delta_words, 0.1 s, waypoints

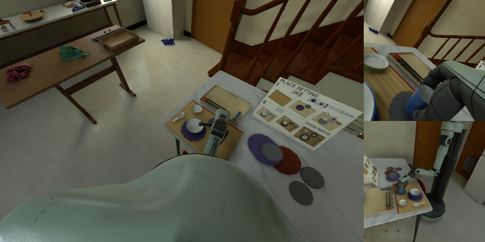R 242 749 487, 13 95 28, 42 -31 85, 48, tips 20 22 149, 31 89 150, 8 89 149, -14 52 67. Base. Camera 810, 0 84 54, 100 0 0

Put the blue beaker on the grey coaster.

R down 1 close 12t500499500m500499499r500499501 B500500500
